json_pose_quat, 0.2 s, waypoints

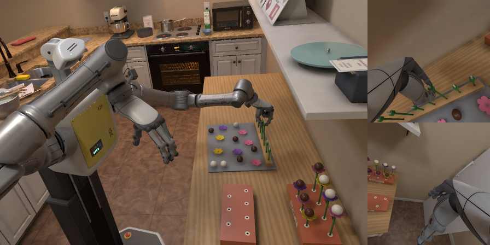R 464 -198 1348, 0 0 -100, 95 -32 0, 104, tips 9 -10 133, 25 112 135, 7 113 135, -11 113 131. L 717 522 980, 1 0 -100, -95 -32 -1, 3, tips 16 -35 134, 18 -62 135, 7 -48 68, -11 -47 60. Base. Camera 754 -713 1776, -31 79 -53, 95 30 -11
{"right": {"position": [0.464, -0.198, 1.348], "rotation": [0.002, 0.813, 0.582, 0.000], "gripper": 0.104, "thumb": [0.009, -0.010, 0.133], "index": [0.025, 0.112, 0.135], "middle": [0.007, 0.113, 0.135], "ring": [-0.011, 0.113, 0.131]}, "left": {"position": [0.717, 0.522, 0.980], "rotation": [0.002, -0.813, 0.582, -0.003], "gripper": 0.003, "thumb": [0.016, -0.035, 0.134], "index": [0.018, -0.062, 0.135], "middle": [0.007, -0.048, 0.068], "ring": [-0.011, -0.047, 0.060]}, "base": [0.000, 0.000, 0.000]}

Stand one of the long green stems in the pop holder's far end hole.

{"right": {"rotation": [-0.001, 0.811, 0.585, 0.002]}, "left": {"position": [0.712, 0.519, 1.001], "rotation": [0.001, -0.813, 0.582, -0.003], "gripper": 0.000, "thumb": [0.018, -0.051, 0.129], "index": [0.020, -0.048, 0.129], "middle": [0.007, -0.047, 0.069], "ring": [-0.011, -0.046, 0.061]}}
